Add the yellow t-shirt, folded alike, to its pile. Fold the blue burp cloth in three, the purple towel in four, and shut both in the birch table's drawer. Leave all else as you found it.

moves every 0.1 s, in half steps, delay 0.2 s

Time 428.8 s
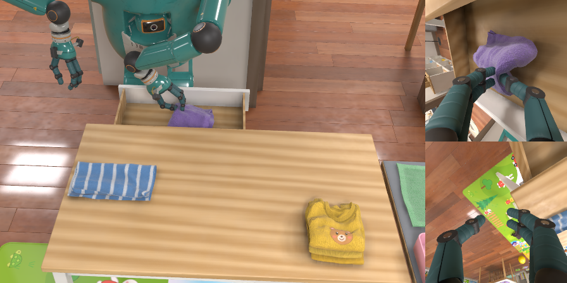C543 R385768607499598479584490447037t500472646i512527647m488526647e321697653 L476807623562579497422562503005t500514646i512492648m488492648e499722602

L465518502500500504500
L465518502
L465516502500502504500
L466516500500502506500
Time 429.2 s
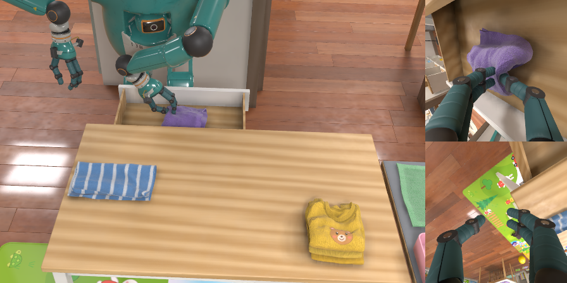C543 R385768607499598479584490447037t500472646i512527647m488526647e321697653 L468811624561579498421561503005t500514646i512492648m488492648e492727603

L468516501500500506500
L467516503
L468514501500500504500
L480508501
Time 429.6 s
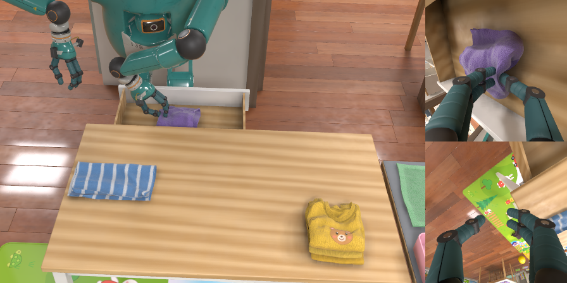C543 R385768607499598479584490447037t500472646i512527647m488526647e321697653 L460815624558581498419558504005t500514646i512492648m488492648e487730605

hold
hold
L500500500
L496504499499500502500
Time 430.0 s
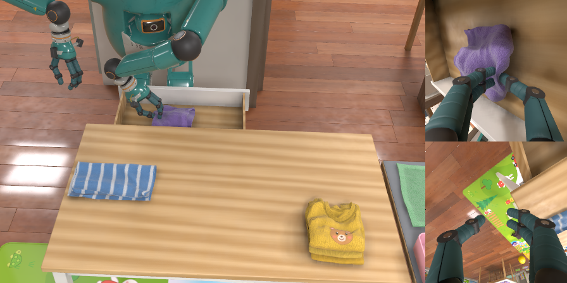C543 R385768607499598479584490447037t500472646i512527647m488526647e321697653 L456817624556583498418556504005t500514646i512492647m488492648e484732606

L487510500500500504500
L480514501500500506500
L478514502501500509500
L478512500500500513500
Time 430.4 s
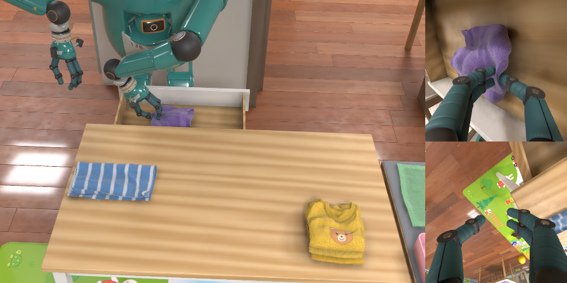C543 R385768607499598479584490447037t500472646i512527647m488526647e321697653 L454819624555584498416555504005t500514646i512492647m488492648e484732606

L477510500501500515500
L477508500502500518500
L478508502500500522500
L478506502500500523500
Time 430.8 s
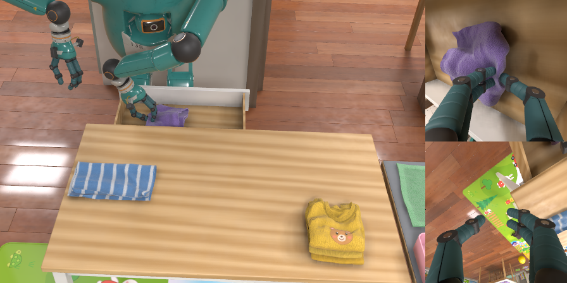C543 R385768607499598479584490447037t500472646i512527647m488526647e321697653 L449821625547589498412547504005t500514646i512492647m488492648e484734606

L478504500501500526500i500512495
L478504500503500527500
L480504501503500527500
L482504502500500528500
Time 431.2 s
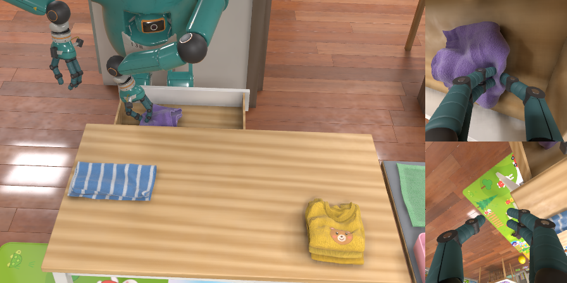C543 R385768607499598479584490447037t500472646i512527647m488526647e321697653 L444821625531595499405531504005t500515646i512493647m488493647e489733605

L482504502500500528500
L485504501501500526500
L485504501502500524500
L487504501501500520500
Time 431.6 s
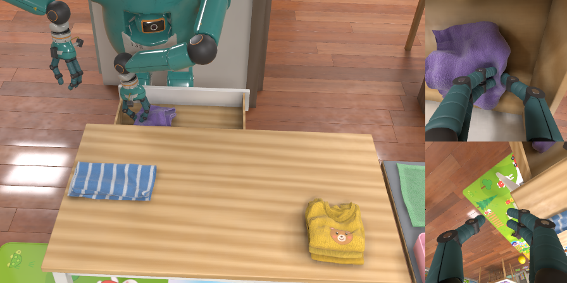C543 R385768607499598479584490447037t500472646i512527647m488526647e321697653 L439821625512599499401512505005t500515647i512493647m488493647e496733603

hold
L497506501500500504500
L500506500
hold
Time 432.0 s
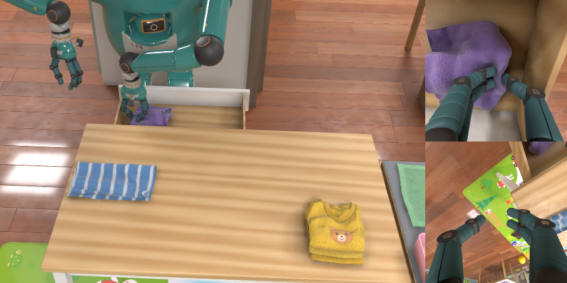C543 R385768607499598479584490447037t500472646i512527647m488526647e321697653 L437821625501600500400501505005t500516647i512494646m488494646e502734603

hold
L502504501500500504500t500485493i500509496m500510496
L504502500501500509500t500494496i500499499m500500499
L506500500500500511500t500505498i500487500m500487500
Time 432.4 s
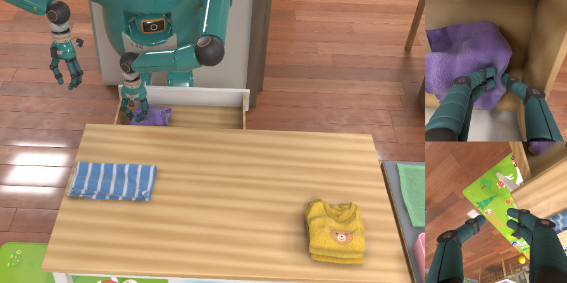C543 R385768607499598479584490447037t500472646i512527647m488526647e321697653 L437821625501600500400501505005t500516647i512494646m488494646e502734603

L506498500501500509500t500508499i500482501m500482501
L506496500501500509500t500509499i500481501m500481501
L509496499501500509500i500484501m500484501
L509494499502500507500t500503500i500488500m500488500
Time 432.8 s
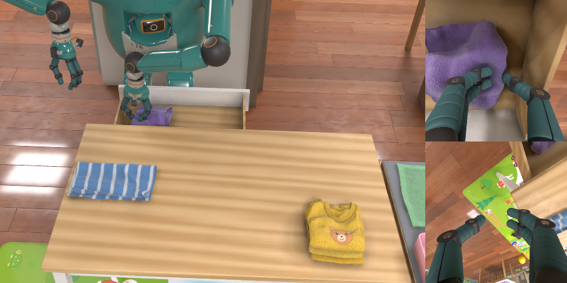C543 R385768607499598479584490447037t500472646i512527647m488526647e321697653 L438820625493600500400493505021t500521646i512484646m488484646e507734603

L508490501500500506500m500491500
L506488500t500499500e509486499
L506484500500500500500m500498500
L507478498501500498500i500501500m500501500
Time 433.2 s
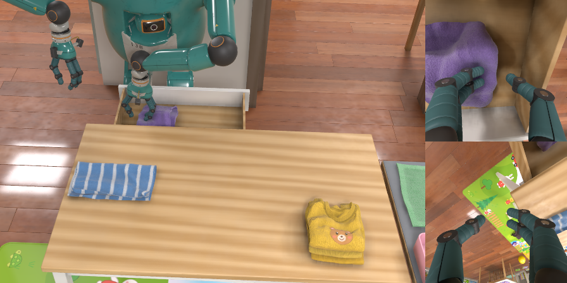C543 R385768607499598479584490447037t500472646i512527647m488526647e321697653 L439818625488599500401488505038t500526645i512471646m488471646e512734603

L509474499501500496500i500505500m500505500
L511470500500500496500i500506500m500506500
L511466500500500496500
L511462500500500494500m500503500
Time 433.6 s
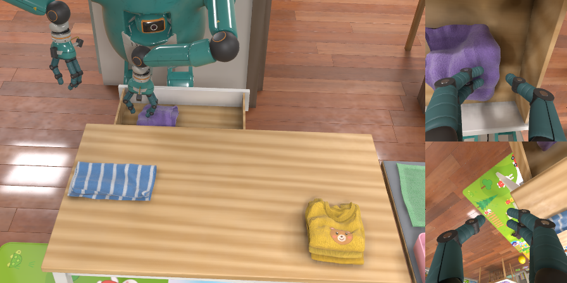C543 R385768607499598479584490447037t500472646i512527647m488526647e321697653 L441813625490599501401490505036t500525645i512472646m488472646e513730602

L513460500500500489500
L513456500500500487500
L513456500500500489500
L507472498498500493500
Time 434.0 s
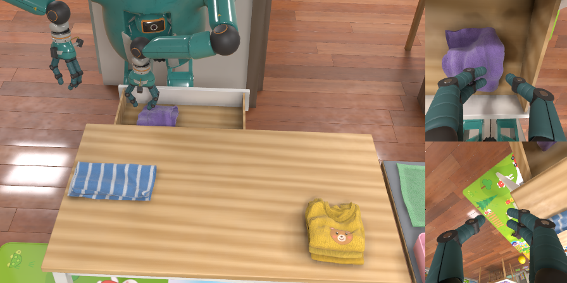C543 R385768607499598479584490447037t500472646i512527647m488526647e321697653 L444804625496600500400496505033t500525645i512476646m488476646e514723602

hold
L500500500
hold
L502502501500498500500t500505500i500495500m500495500
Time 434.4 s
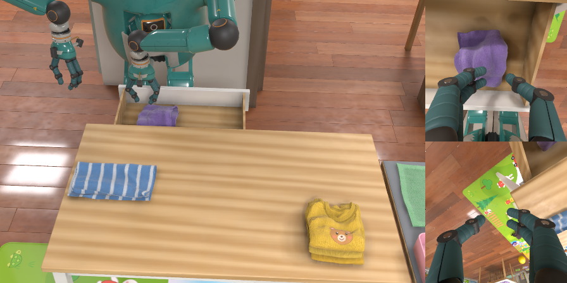C543 R385768607499598479584490447037t500472646i512527647m488526647e321697653 L445799625500600500400500505033t500525645i512476646m488476646e513718602

L504502500500486500500t500513500i500487500m500487500
L509500499500472500500t500521500i500479500m500479500
L511500498500466500500t500526500i500474500m500474500e510496502
L511500498500466500500t500525500i500472500m500472500
L511500500500466500500t500520500m500479500
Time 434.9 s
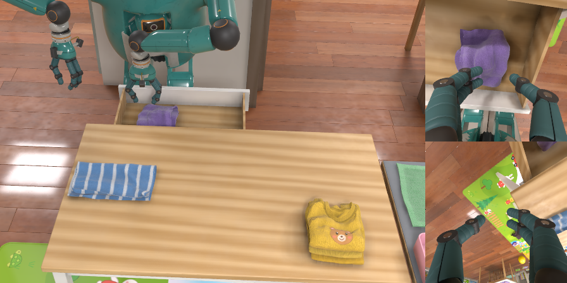C543 R385768607499598479584490447037t500472646i512527647m488526647e321697653 L446799625500600500400500494053t500536646i512466646m488466646e514719602

L511502500500466500500i500488500
L511500498500466500500
L511500500500466500500
L511502500500466500500
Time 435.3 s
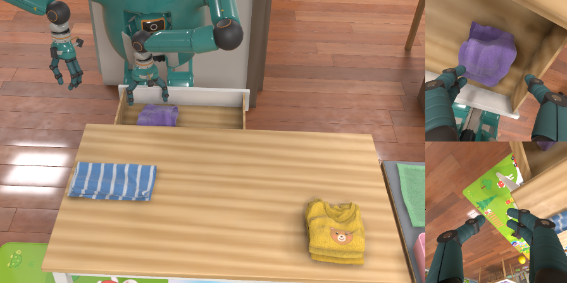C543 R385768607499598479584490447037t500472646i512527647m488526647e321697653 L449799624501600500405501468106t500562646i512439647m488438647e516719602

L511502500500466500500
L511500498499466502500
L511500498499466502500
L511500500500468500500e510500502
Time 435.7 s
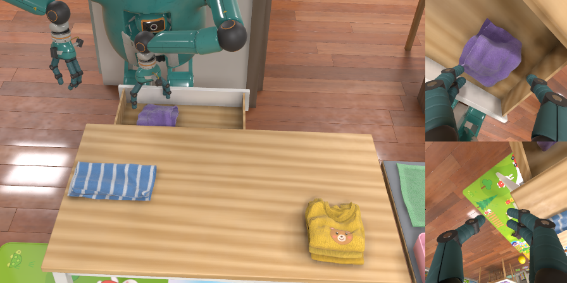C543 R385768607499598479584490447037t500472646i512527647m488526647e321697653 L451800624501600500417501444110t500564646i512437647m488437647e519720602

L511500500500468500500e510496502
L511500500500466500500e512498502
L513502500500466500500
L511502498500466500500
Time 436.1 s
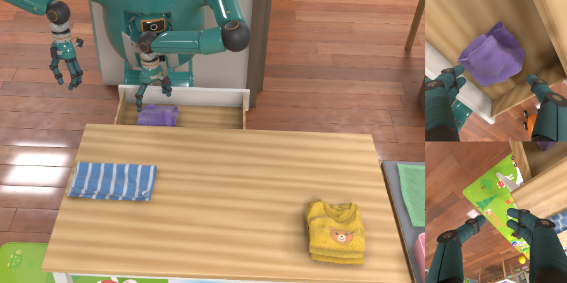C543 R385768607499598479584490447037t500472646i512527647m488526647e321697653 L454800624500600500434500425110t500564646i512437647m488437647e522720603

L511500498500466500500
L511500500500466500500
L511500500500468500500
L511500500500466500500
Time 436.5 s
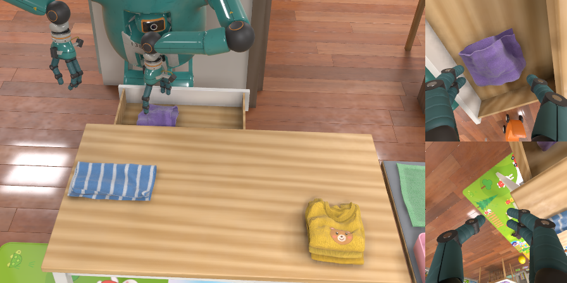C543 R385768607499598479584490447037t500472646i512527647m488526647e321697653 L456800624500600500456500410110t500564646i512437647m488437647e525721604

L511500498500466500500
L511500498500468500500e514498503
L511502500499470502500e512498502
L506502500500480500500
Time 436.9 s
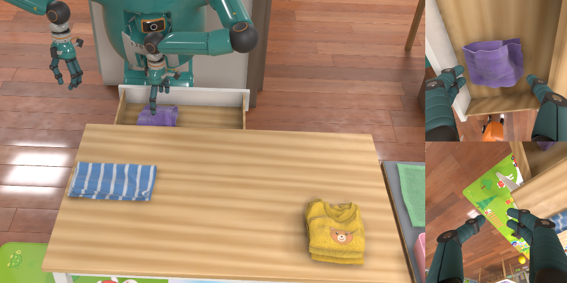C543 R385768607499598479584490447037t500472646i512527647m488526647e321697653 L459800624500600500481500402110t500564646i512437647m488437647e528723604

hold
hold
L500500500
Lt500495500i500504500m500504500
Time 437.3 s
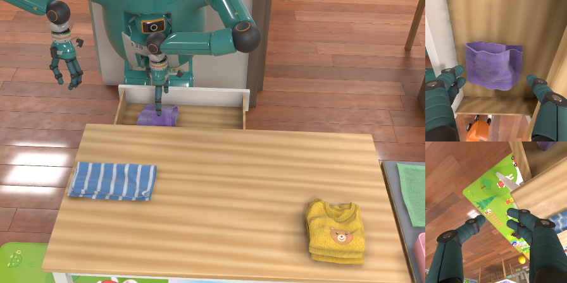C543 R385768607499598479584490447037t500472646i512527647m488526647e321697653 L460800624500600500496500400110t500564646i512437647m488437647e530722604

L502510501t500487500i500512500m500511500
L501522503m500511500
L501526503i500511500m500511500
L501526503t500496500i500505500m500504500
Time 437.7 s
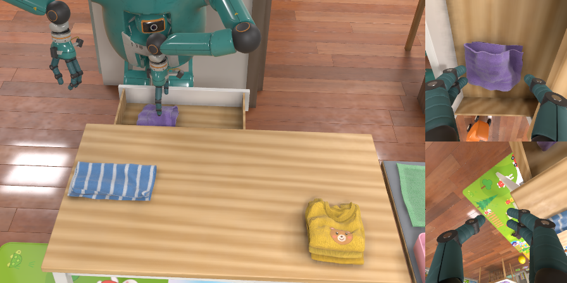C543 R385768607499598479584490447037t500472646i512527647m488526647e321697653 L461801624500600500495500400096t500556646i512444647m488443647e530723605

L502526501t500499500i500499500m500499500
L502526501t500503500i500503500m500503500
L501526503t500502500i500502500m500503500
L501526503t500501500i500501500m500501500
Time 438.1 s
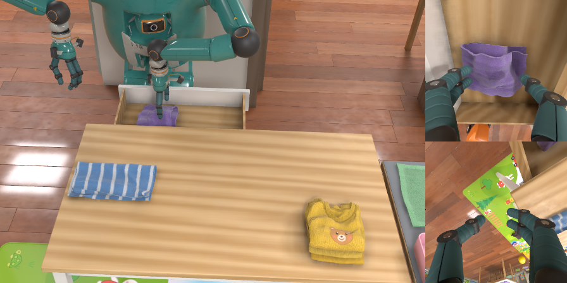C543 R385768607499598479584490447037t500472646i512527647m488526647e321697653 L461807624501600500495501400085t500551646i512449647m488449647e530727605

L502526501t500492500i500505500m500505500
L502524501t500496500i500501500m500501500
L500514500t500495500i500503500m500503500
Lt500501500i500499500m500499500
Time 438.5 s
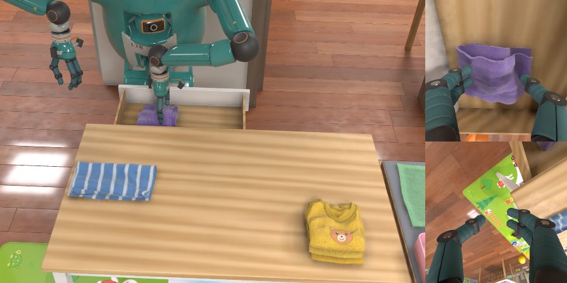C543 R385768607499598479584490447037t500472646i512527647m488526647e321697653 L461813624501600501495501400080t500549646i512453647m488452647e529731605

hold
hold
L500506500i500499500
L500514500
L500516500
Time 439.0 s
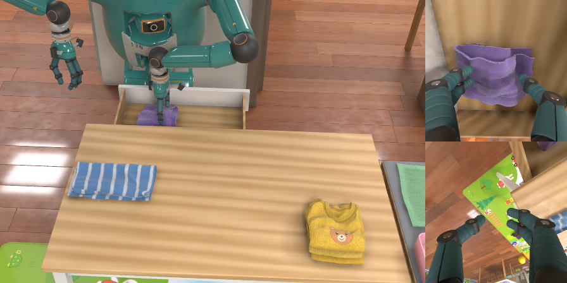C543 R385768607499598479584490447037t500472646i512527647m488526647e321697653 L461814624500600500495500400079t500549646i512453647m488453647e529733605

L500514500
L500516500
L500516500e497504501
hold
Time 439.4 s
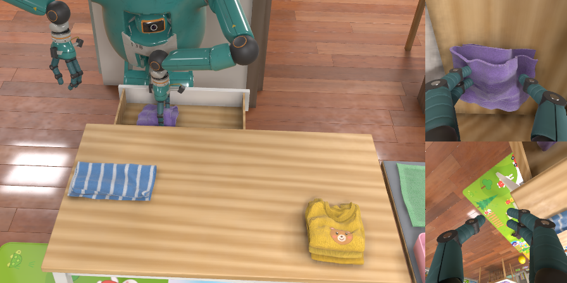C543 R385768607499598479584490447037t500472646i512527647m488526647e321697653 L461818625501600501495501400079t500549646i512453647m488452647e529735606

L500502500
hold
hold
L500502500
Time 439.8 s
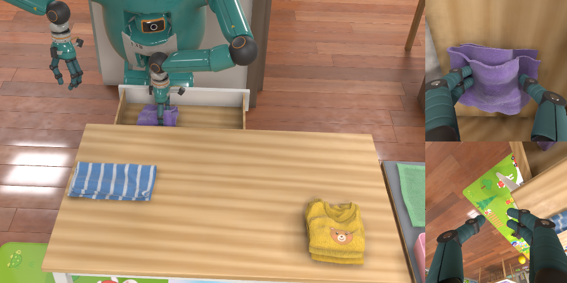C543 R385768607499598479584490447037t500472646i512527647m488526647e321697653 L461819625501600501495501400079t500549646i512453647m488452647e529735606

L500504500i500499500
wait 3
L500502500
L500504500
hold
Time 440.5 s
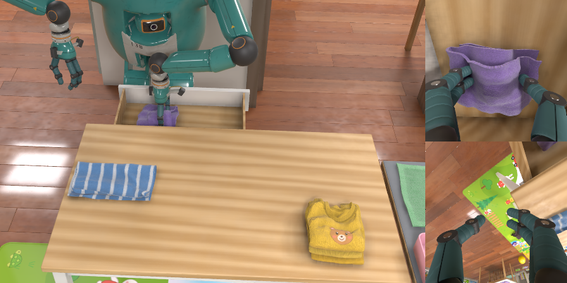C543 R385768607499598479584490447037t500472646i512527647m488526647e321697653 L461820625501600501495501400080t500549646i512452647m488452647e529736606

hold
hold
L500502500
L500504500
Lm500499500
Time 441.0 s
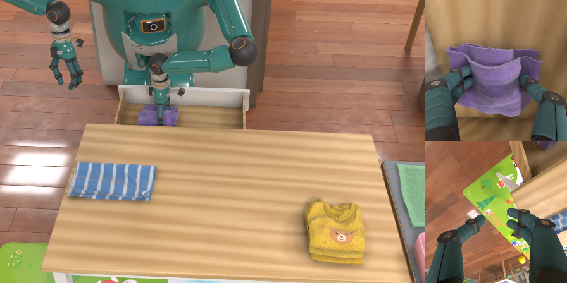C543 R385768607499598479584490447037t500472646i512527647m488526647e321697653 L461820625501600501495501400080t500549646i512452647m488452647e529736606

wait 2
Lt500509499i500489499m500489499
Lt500517500i500478499m500478499
Lt500517500i500472497m500472497
Lt500512500i500475496m500475496
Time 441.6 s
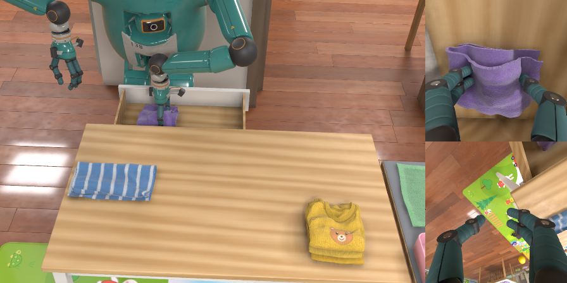C543 R385768607499598479584490447037t500472646i512527647m488526647e321697653 L461821625501600501495501400082t500550646i512451647m488451647e529736606

Lt500509499i500485497m500485497
L501500498i500502501m500501501
Lt500502500i500509503m500509503
Li500510503m500510503
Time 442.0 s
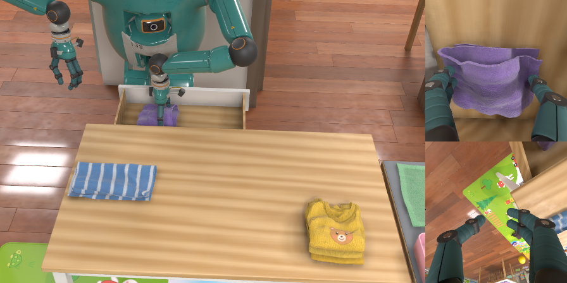C543 R385768607499598479584490447037t500472646i512527647m488526647e321697653 L461821625501600501495501400126t500568646i512421644m488421644e529737606

hold
hold
hold
L499500497
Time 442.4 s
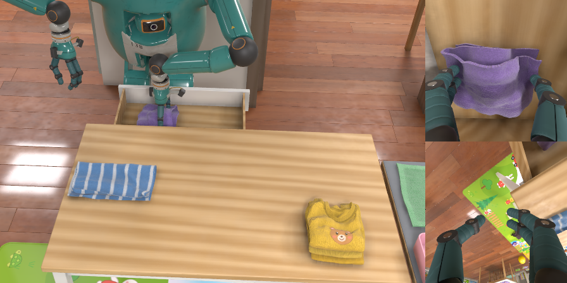C543 R385768607499598479584490447037t500472646i512527647m488526647e321697653 L461821624500600501495501400123t500570646i512430646m488430646e529736606

Li500501500
hold
hold
L501502498
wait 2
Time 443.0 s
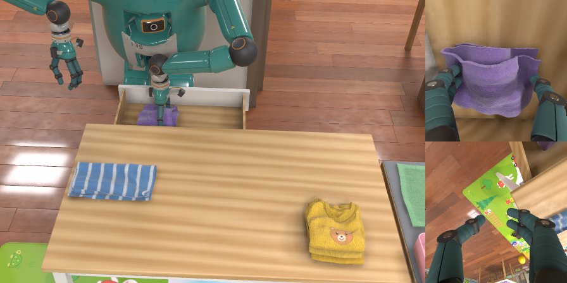C543 R385768607499598479584490447037t500472646i512527647m488526647e321697653 L461821624500600500495501400122t500570646i512431646m488430646e529736606

hold
L499500497
hold
hold
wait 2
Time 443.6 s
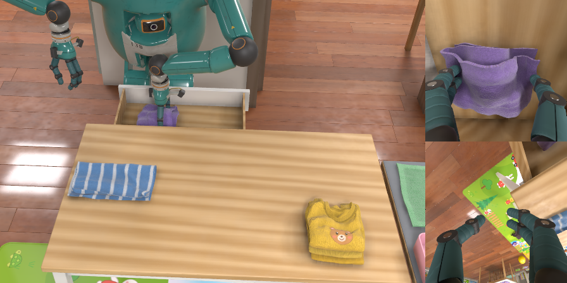C543 R385768607499598479584490447037t500472646i512527647m488526647e321697653 L461821624500600501495501400122t500570646i512431646m488430646e529736606

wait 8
Re496510500
Re492524499
Re493530497
Re495526496
Re493530497
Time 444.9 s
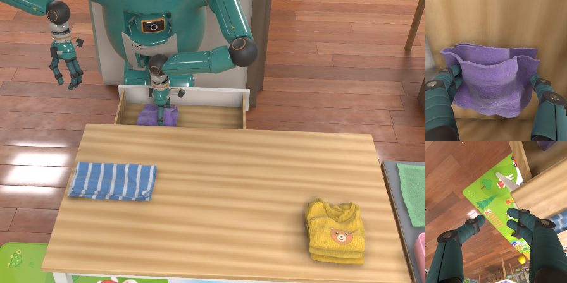C543 R385768607499598479584490447037t500472646i512527647m488526647e320699653 L461821624500600501495501400122t500570646i512431646m488430646e529737606

Re493532497
Re495530496
Re496528494
Re498536495 Lm500501500e500502500
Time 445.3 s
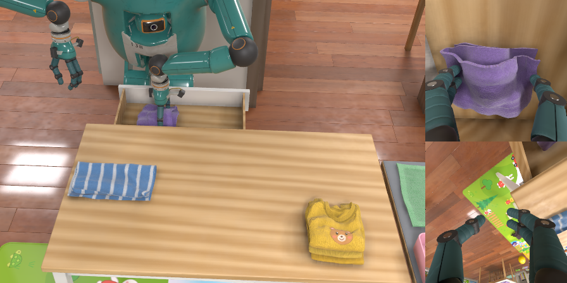C543 R385768607499598479584490447037t500472646i512527647m488526647e319706652 L461821624500600501495501400122t500570646i512431646m488430646e529737606

Re498538495
Re498540495
Re500542494
Re504548491
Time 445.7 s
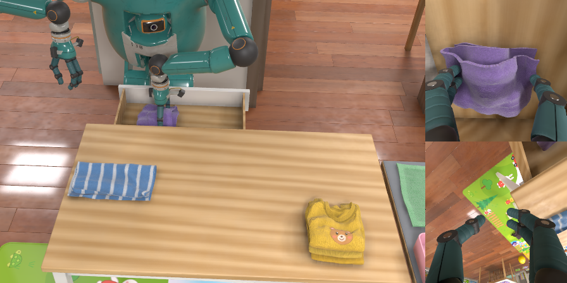C543 R385768607499598479584490447037t500472646i512527647m488526647e318713651 L461821624500600500495500400122t500570646i512431646m488431646e529737606

R504500500500498500500t500499500i500501500m500502500e504540491 L501488498t500492499i500509500m500509500
R511502504e507524488 L500468500t500489499i500513500m500512500
R517500506503496499500 L500454500499502502500t500489500i500512500m500512500
R518502509503494499500t500499500i500501500 L500454500t500492500i500512500m500512500
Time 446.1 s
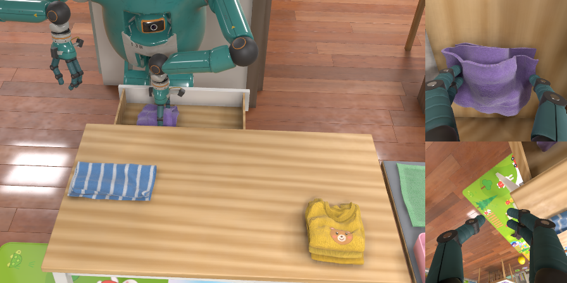C543 R386768607499598479585490448038t500472646i512527647m488527647e319723649 L461819623500600500495500400114t500566646i512435647m488435647e529736606

R520504510503494499500 L499458497500504500500t500495500i500512500m500512500
R524504511504496500500 L496466499501504498500t500495500i500512500m500512500
R527506514505494498500 L496474499501506498500t500494500i500512500m500512500e493476495
R528508517503492497500 L497482497500510500500t500492500i500512500m500512500e493478497
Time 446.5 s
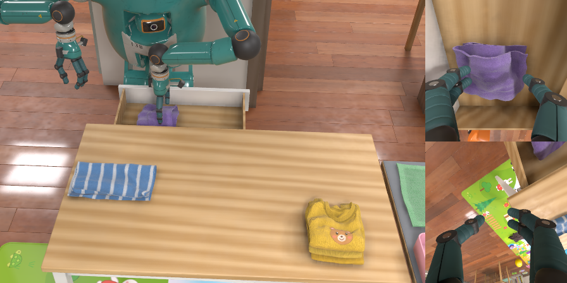C543 R390769609501598481587490451039t500471646i512528647m488528647e320725646 L461809623500600500493500400089t500556646i512450647m488450647e530730605

R532510523503492497500 L496486494498516499500t500491500i500512500m500512500
R539512527503492497500 L492488493499522497500t500491500i500512500m500512500
R542518531504490495500 L491488490500528496500t500491500i500506500m500510500
R545520534504490495500 L492488488500532496500t500491500i500505500m500505500
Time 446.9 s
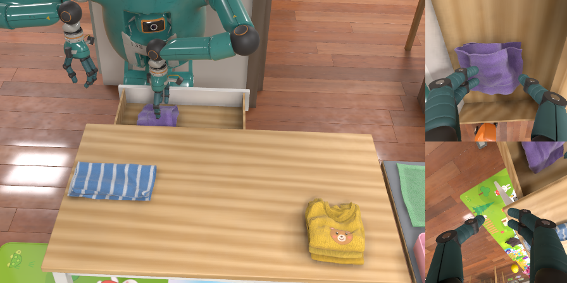C543 R397771613503599484589490455040t500471646i512528647m488528647e324728642 L460805622501600500483500401067t500547646i512464647m488463647e529725605

R542518531503490497500e532548471 L491490490498530495500t500489500i500504500m500504500
R536514524503490497500e548598475 L492494493498524495500t500488500
R525512518503494497500e566646489 L492496493499520497500t500497499i500503499m500504499
R512508509e554612499 L494496493501520498500t500497500i500501500m500501500
